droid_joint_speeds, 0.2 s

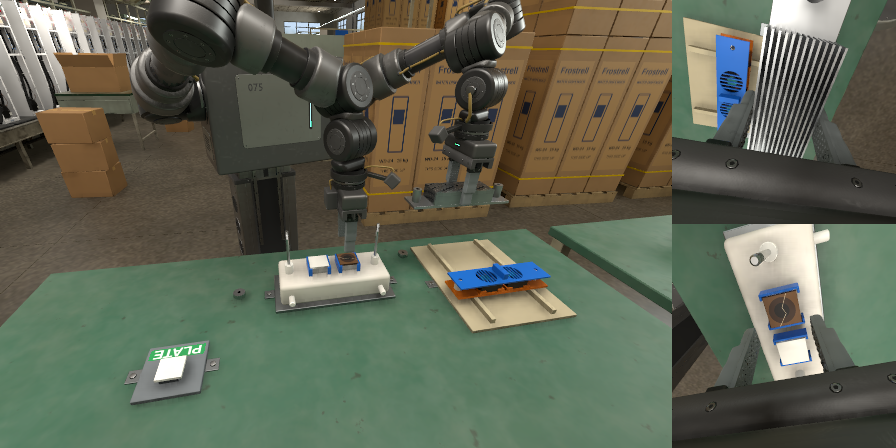R joints 113 -4 -114 103 -60 17 124, 445 12 130, 0 0 -100, 95 -30 0, 52. L joints 123 32 -119 109 -72 23 55, 506 253 210, 0 0 -100, -95 31 0, 54. Torso joints 692. Base. Camera 919 -282 472, -76 43 -48, 48 88 2

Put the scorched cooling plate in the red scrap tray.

[-0.21, -0.11, -0.20, -0.09, 0.15, -0.21, 0.00, 0.52, 0.00, 0.01, 0.00, 0.02, 0.00, -0.01, 0.02, 0.60, 0.005, 0.000, 0.000, 0.00]
